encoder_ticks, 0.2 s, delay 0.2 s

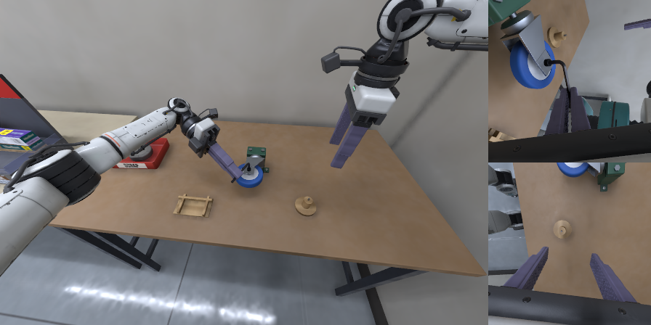R joints 125 43 -116 97 -65 87 155, 460 -235 239, 0 0 -100, 95 -31 0, 80. L joints 72 19 -72 50 -49 99 -6, 459 20 149, -57 -68 -47, -28 -37 88, 6. Torso joints 390. Base. Head 0 46. Camera 146 -1 521, 70 0 -72, 0 -100 0
3474,2542,727,3155,1307,3041,3817,80,2865,2264,1226,2616,1491,3171,1979,6,390,0,0,2048,2047,2572

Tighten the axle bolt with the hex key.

3474,2542,727,3154,1307,3041,3815,80,2858,2314,1228,2719,1482,3098,2059,0,390,0,0,2048,2048,2572
